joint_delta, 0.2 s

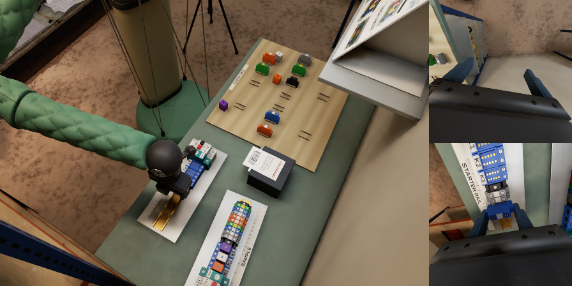R joints 59 64 -76 97 -105 78 -77, 742 -484 82, 0 0 -100, 94 33 0, 53. L joints 6 106 -25 128 91 -65 34, 498 547 254, 0 0 -100, 0 100 0, 110. Torso joints 866. Base. Camera 1075 -625 953, -37 34 -86, 67 74 0

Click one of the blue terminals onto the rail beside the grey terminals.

R484492495489488480501492 B500500500
